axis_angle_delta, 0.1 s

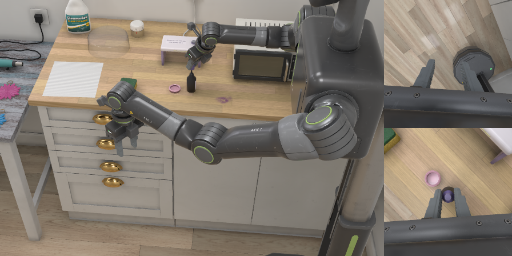R 464 -555 129, 34 -28 -90, -64 -77 0, 20. L 622 -21 196, 0 0 -100, -63 -78 0, 46. Camera 351 1116 1379, 5 -72 -69, -100 -8 2

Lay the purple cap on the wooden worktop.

right position: -1.2 0.0 0.2; gripper: 0.0
left position: 0.0 0.0 0.0
